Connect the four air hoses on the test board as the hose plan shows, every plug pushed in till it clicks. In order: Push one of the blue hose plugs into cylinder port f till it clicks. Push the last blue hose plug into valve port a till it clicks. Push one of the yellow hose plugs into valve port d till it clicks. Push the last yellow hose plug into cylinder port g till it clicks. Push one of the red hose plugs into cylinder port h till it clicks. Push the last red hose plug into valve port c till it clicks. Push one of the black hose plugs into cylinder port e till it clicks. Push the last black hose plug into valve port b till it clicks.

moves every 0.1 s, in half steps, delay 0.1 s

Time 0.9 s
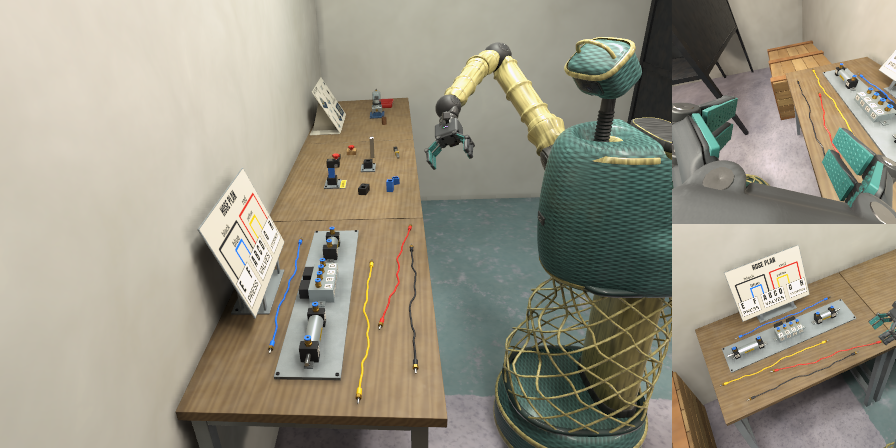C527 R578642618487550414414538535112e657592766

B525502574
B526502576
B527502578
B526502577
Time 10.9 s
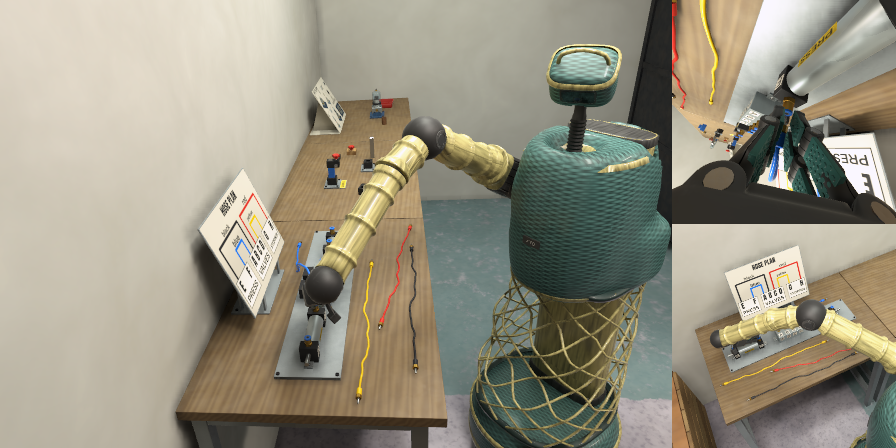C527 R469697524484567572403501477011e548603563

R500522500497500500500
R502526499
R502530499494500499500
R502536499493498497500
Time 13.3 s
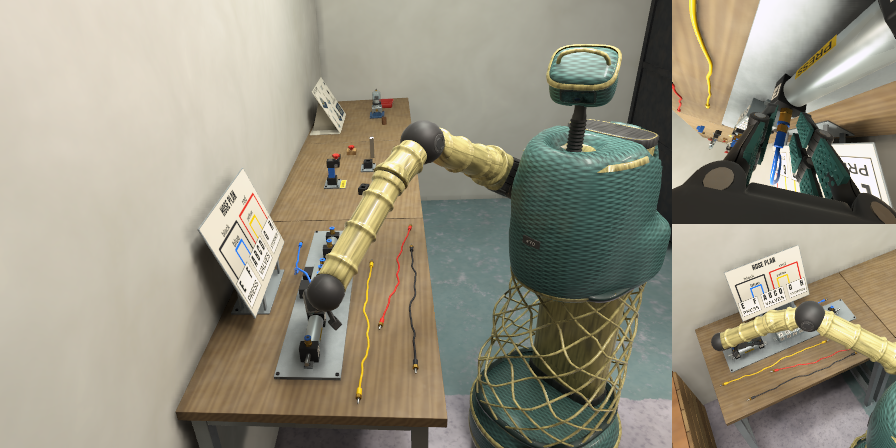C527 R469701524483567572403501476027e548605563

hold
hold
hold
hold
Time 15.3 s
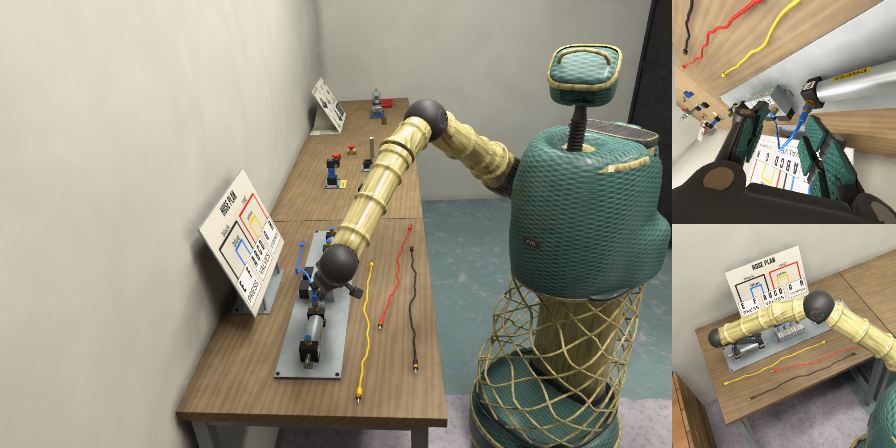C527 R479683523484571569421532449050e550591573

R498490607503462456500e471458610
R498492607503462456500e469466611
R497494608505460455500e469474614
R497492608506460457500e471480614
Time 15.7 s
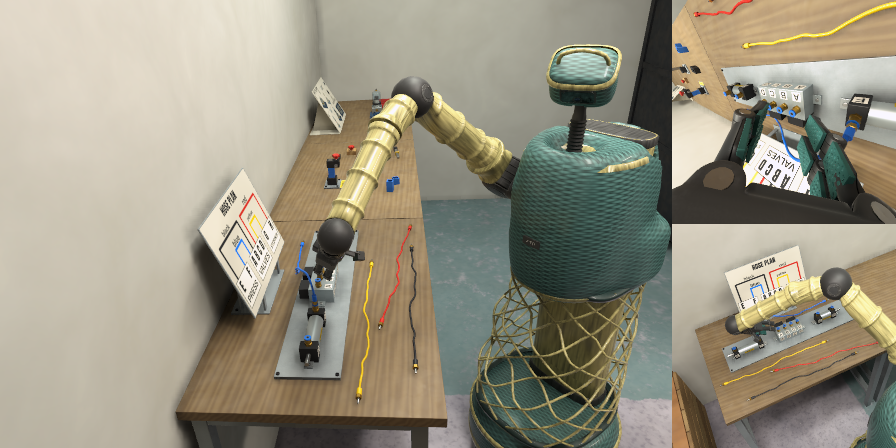C527 R479680548488574566459556428050e543580602

R498494607504462458500e475486612
R498492607504462458500e477490612
R498492607504460458500e480496613
R497494606505460455500e483502610
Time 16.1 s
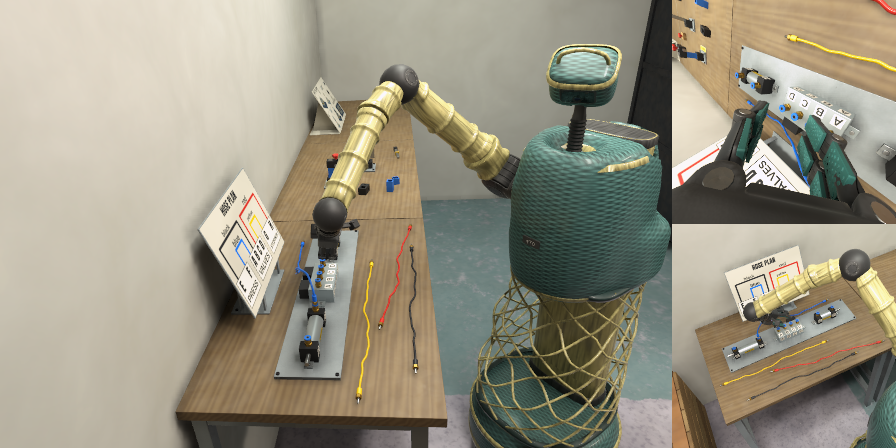C527 R478679568492576565496565424050e539578621

R493496606505462455500e486510604
R488500603504462458500e485516599
R479506601504460458500e483522593
R471510600504460458500e482528584
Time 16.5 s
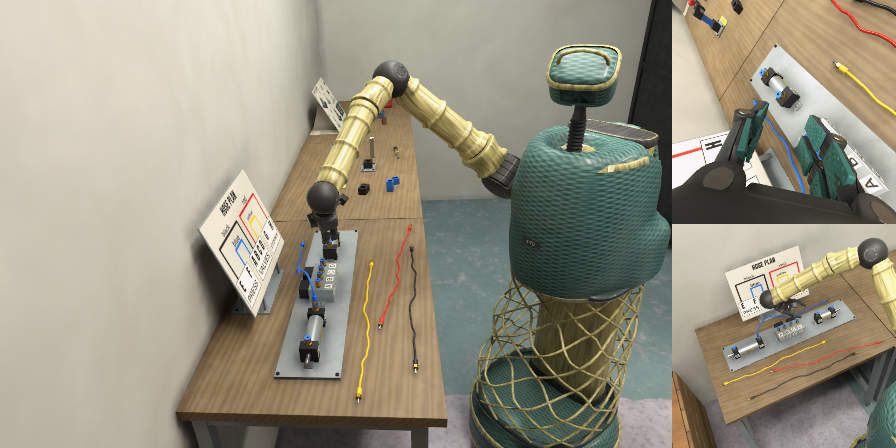C527 R477679591497576565539560430050e536579644

R464518597506460457500e480534576
R458522596506460457500e483538569
R457522595504460458500e485538565
R459520594505460459500e487536561
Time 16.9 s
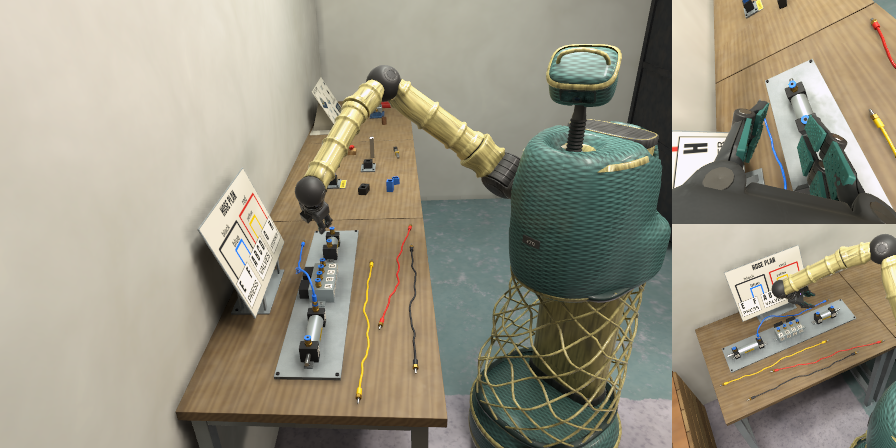C527 R468683616503574567578540452050e531589665

R461522590505460459500e495518538
R462528581504462460500e499506516
R465536565504466465500
R471546548503470470500
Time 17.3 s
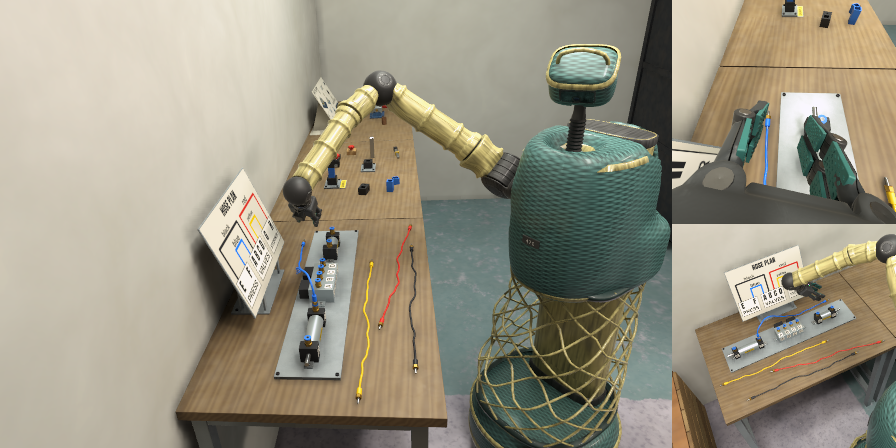C527 R460688633506572569595517475050e531591671

R472560533502478479500
R474564519502488489500e474538494
R480560510502494496500e477536495
R484550509
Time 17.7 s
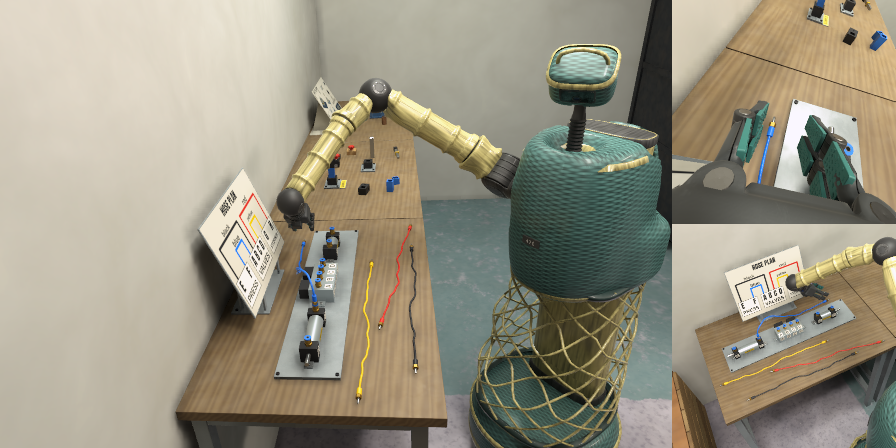C527 R454702641507569572600500491050e524600671

R490534507
R492520503498500501500
R497510500
hold
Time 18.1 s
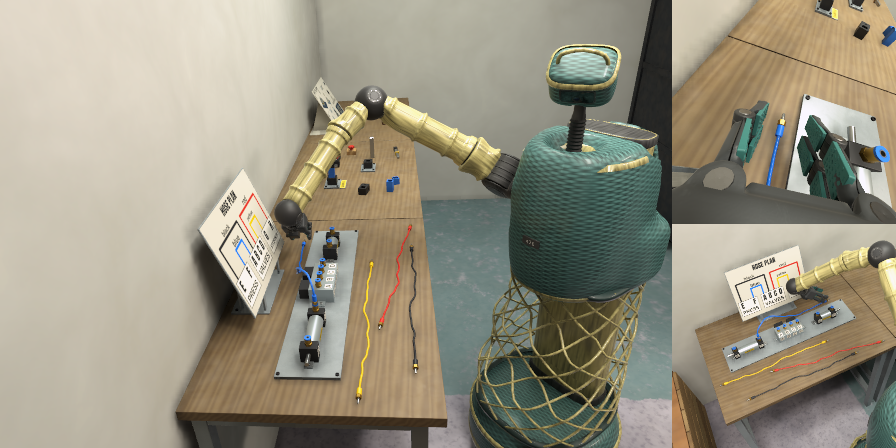C527 R451709643506570572600500491050e522603670

hold
hold
hold
hold
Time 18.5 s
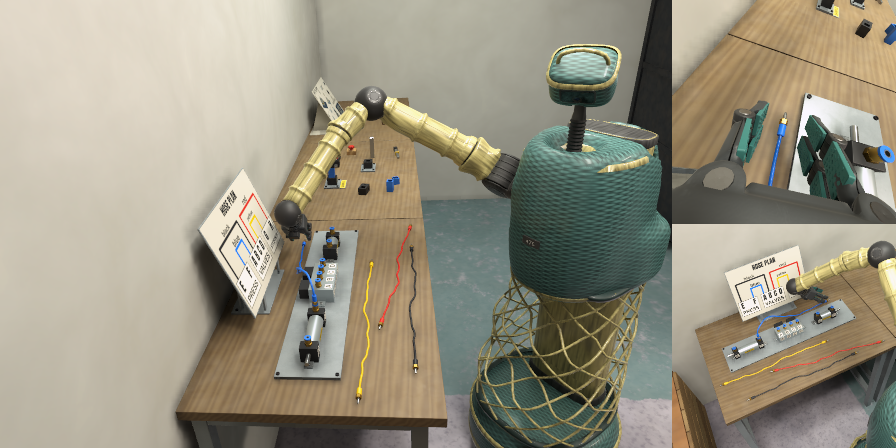C527 R451709642506570571600500492050e522603670

R502496499
hold
hold
hold
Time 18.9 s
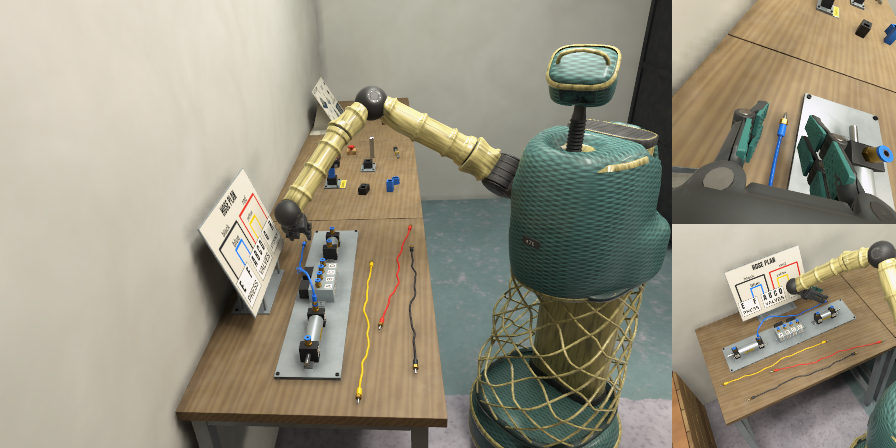C527 R451709642506570571600500492050e523603670

hold
hold
hold
hold
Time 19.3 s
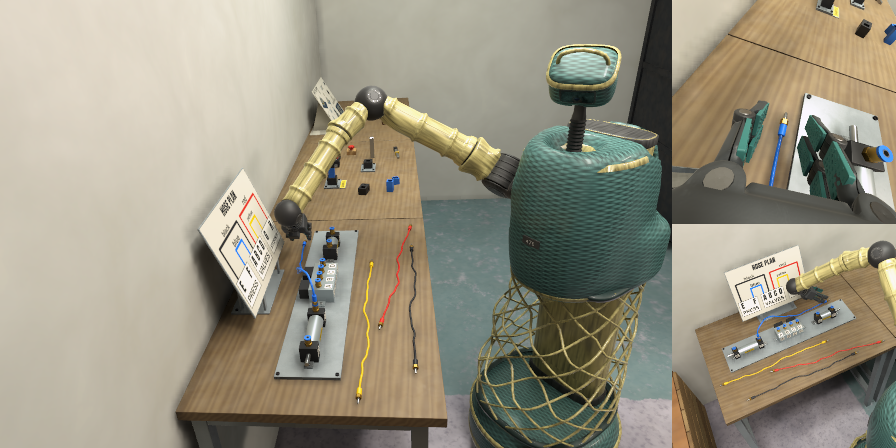C527 R451709642506570571600500492050e523603670

hold
hold
hold
hold
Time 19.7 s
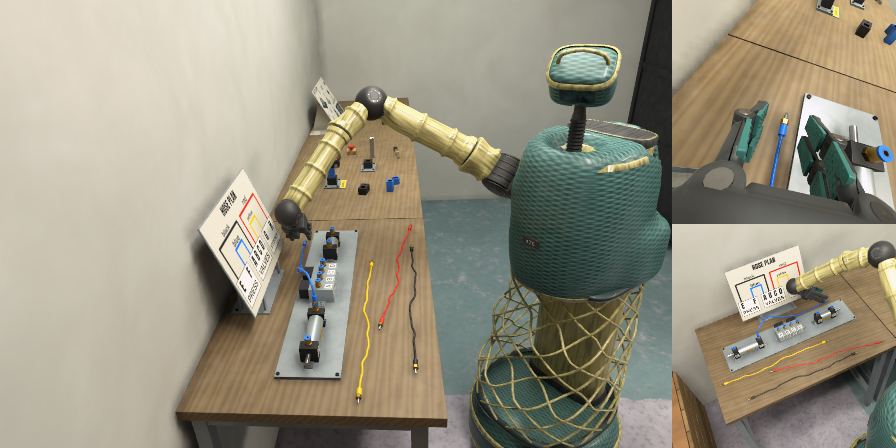C527 R451709642506570571600500492050e523603670

hold
hold
hold
hold
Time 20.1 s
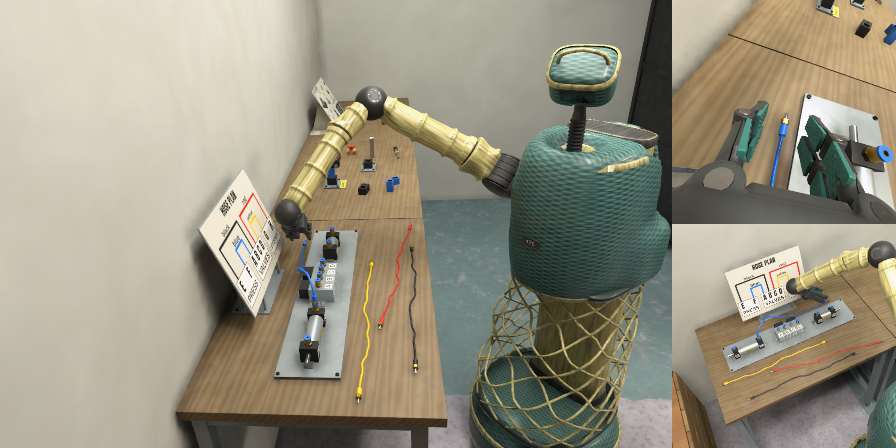C527 R451709642506570571600500492050e523603670

hold
hold
hold
hold
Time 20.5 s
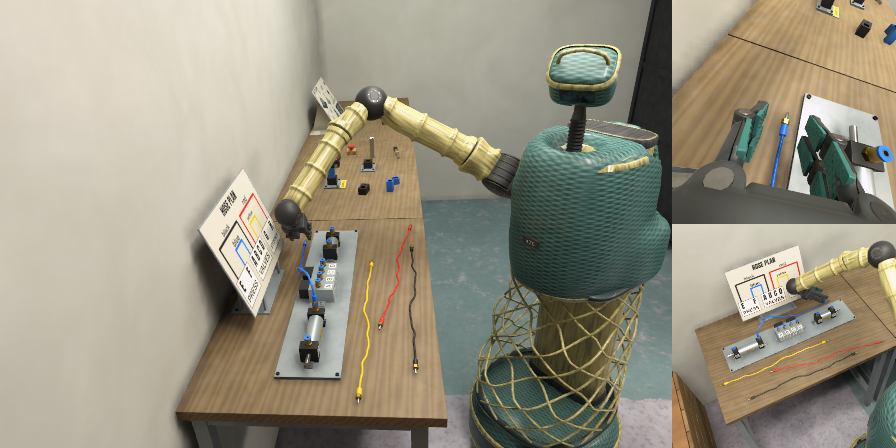C527 R451709642506570571600500492050e523603670

R507506513500500500470
R510512527
R512520533
R511524532e501512526
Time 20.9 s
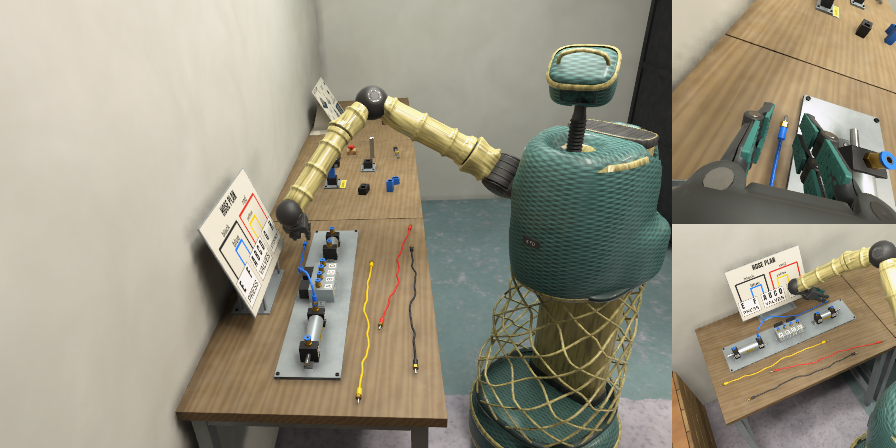C527 R452710645506570571600500491024e523603672

R507522520e497514517
R502518506e495510504
R493510500e493508493
R483502500e493508490
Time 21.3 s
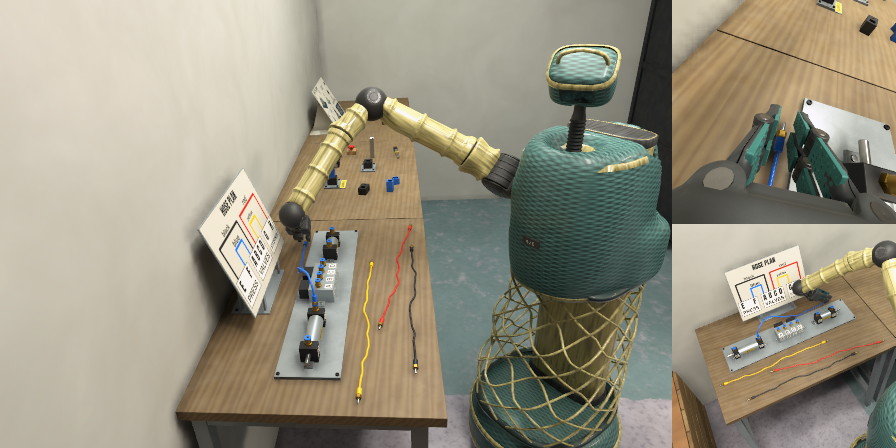C527 R453715650506570571600500492020e523605675

R472498503501500502500e492510489
R467498502e489512488
R466498505
R474496504500500500500
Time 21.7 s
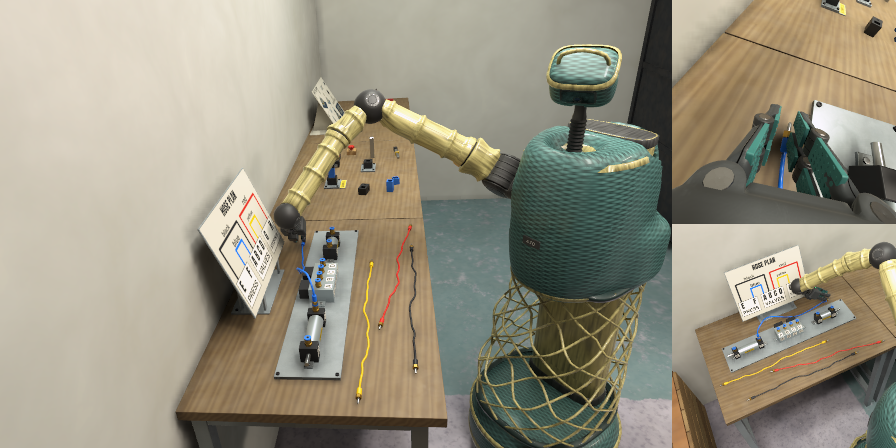C527 R447715650506569572600500491021e521608673

R482494503
R490494500
R506496495
R520498493
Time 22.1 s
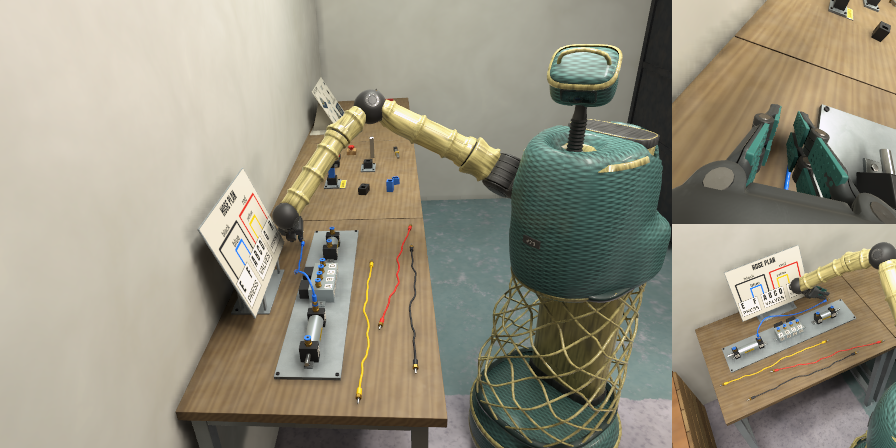C527 R446714651503569572600501495020e521607673

R523506494
R513512498
R504518499
R500522500500502500480
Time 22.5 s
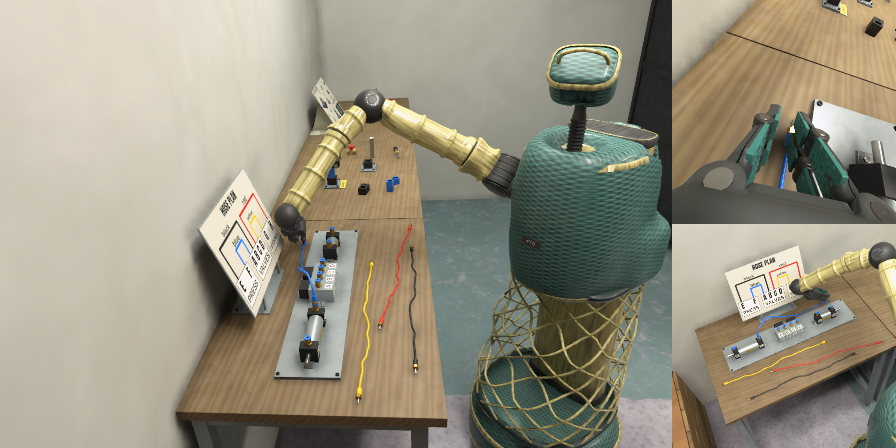C527 R449715649506569572600500492020e521607672

R500524500
hold
hold
R501520509500500500500
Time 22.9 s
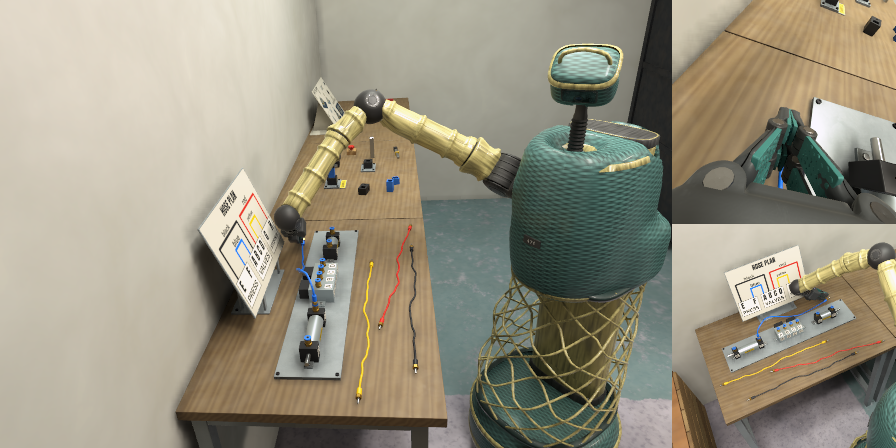C527 R449715648506569572600500491000e521607671

hold
R504518512
R504518512
Re498510511
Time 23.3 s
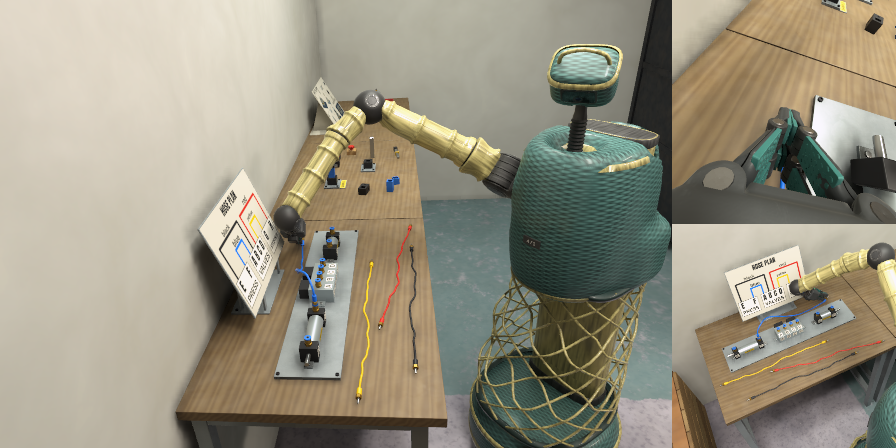C527 R449716648506570572600501491000e521607671

hold
hold
hold
R501520509
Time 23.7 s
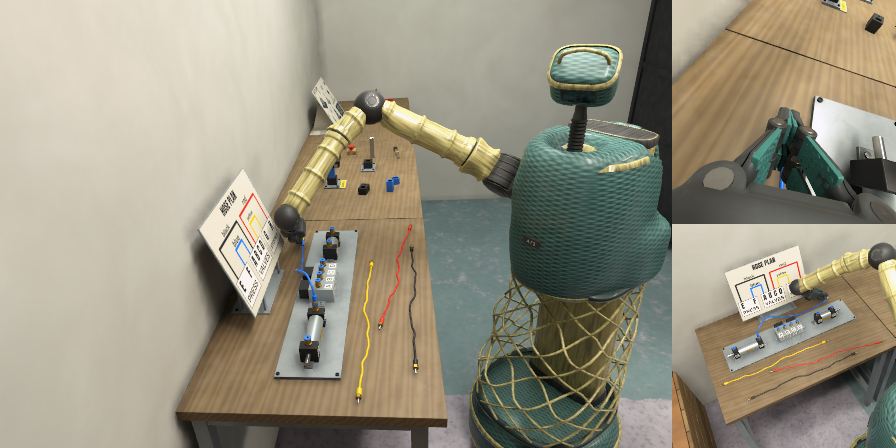C527 R449716648506570571600501491000e521608672

R501518509502500499525
R503514508
R503508508
R504504505
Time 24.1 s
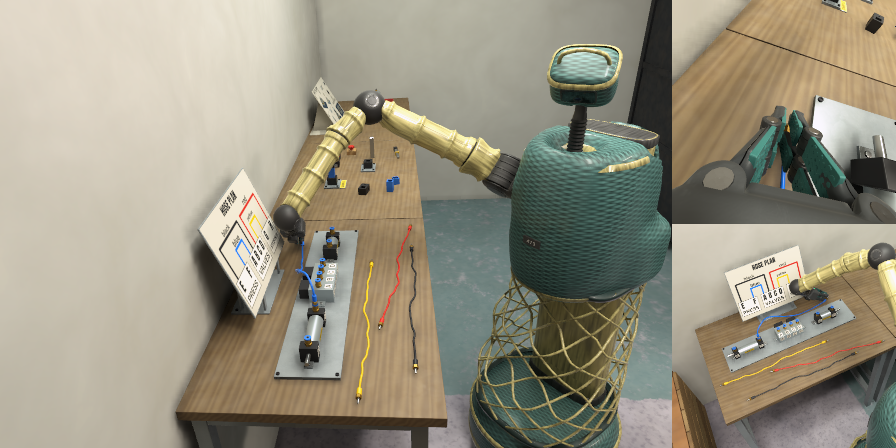C527 R449716648506570571600501491020e521608672

R502488499
R502474496
R500468493500496500525
R498472487500494500500
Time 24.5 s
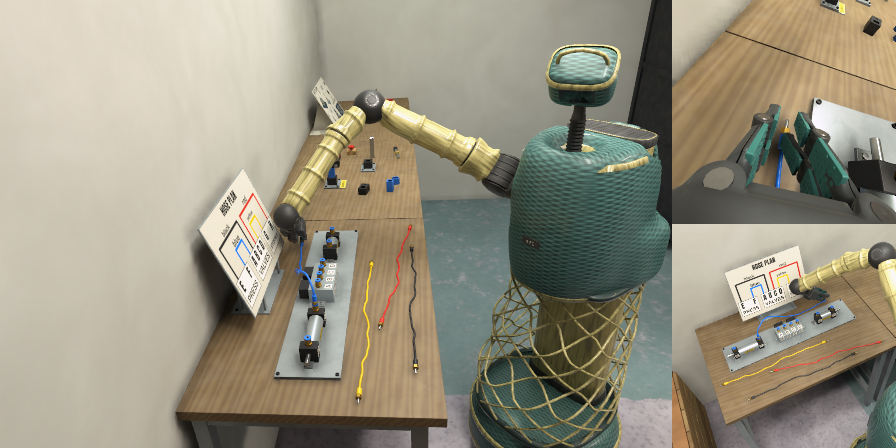C527 R449714649506569572600500491022e522606672

R496482484500494500500e502494496
R496488484500494500500e499498496
R497494490
R501496494501498502500
